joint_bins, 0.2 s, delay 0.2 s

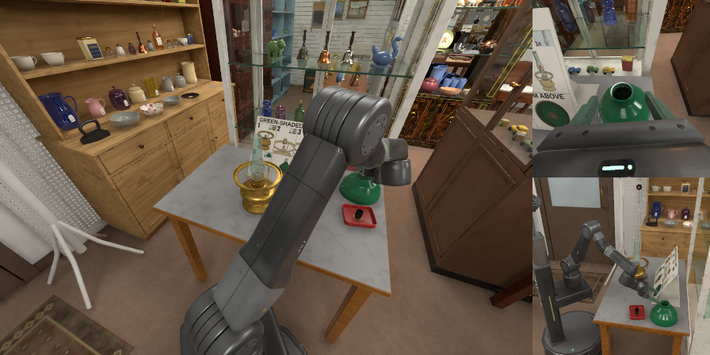R joints 71 45 65 61 35 103, 367 -658 162, 69 -48 -55, -57 -82 -1, 85. Torso joints 330. Camera -89 -34 643, 73 -28 -62, -36 -93 0

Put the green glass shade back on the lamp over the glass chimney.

125 136 121 129 125 128 197 128
